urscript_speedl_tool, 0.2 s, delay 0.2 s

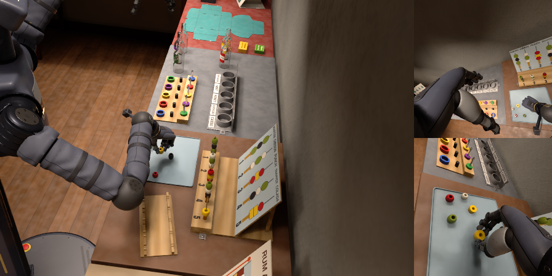R -85 1061 1196, 0 100 0, 64 0 77, 15, tips 15 32 124, 24 63 125, 5 61 125, -9 40 60, -21 39 54. L -121 525 1230, 0 100 0, -94 0 -33, 96, tips 15 12 123, 21 -106 124, 4 -106 125, -13 -107 122, -28 -104 102. Base. Camera 1977, 6 64 77, 100 -9 0

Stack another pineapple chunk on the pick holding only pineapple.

speedl(in_tool([-0.211, -0.068, -0.084, 0.02, 0.01, 0.17]), a=5) # right
rq_move(255) # right
set_thumb([0.000, 0.000, 0.000]) # right
set_index([0.000, 0.000, 0.000]) # right
set_middle([0.000, 0.000, 0.000]) # right
set_ring([-0.005, 0.005, -0.007]) # right
set_little([-0.001, 0.004, -0.009]) # right
speedl(in_tool([0.000, 0.000, 0.000, 0.00, 0.00, 0.00]), a=5) # left
rq_move(0) # left
set_thumb([0.000, 0.000, 0.000]) # left
set_index([0.000, 0.000, 0.000]) # left
set_middle([0.000, 0.000, 0.000]) # left
set_ring([0.000, 0.000, 0.000]) # left
set_little([0.000, 0.000, 0.000]) # left
set_base([0.000, 0.000, 0.00])
